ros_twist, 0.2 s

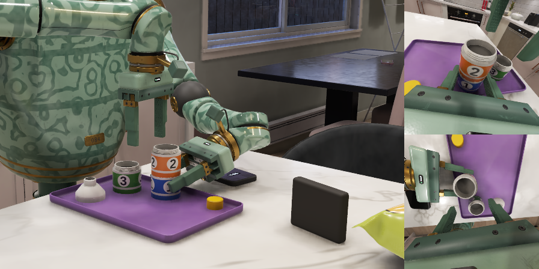R 479 -149 117, 1 -1 -100, 17 -99 1, 74. L 519 -138 34, -24 -91 -34, -97 25 -1, 53. Camera 1354 -1004 421, -63 73 -24, 75 66 2

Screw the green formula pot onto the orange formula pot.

right_twist: {linear: {x: -0.112, y: -0.036, z: -0.053}, angular: {x: 0.01, y: 0.01, z: 1.81}}
right_gripper: {position: 0.074}
left_twist: {linear: {x: 0.000, y: 0.000, z: 0.000}, angular: {x: 0.00, y: 0.00, z: 0.00}}
left_gripper: {position: 0.040}
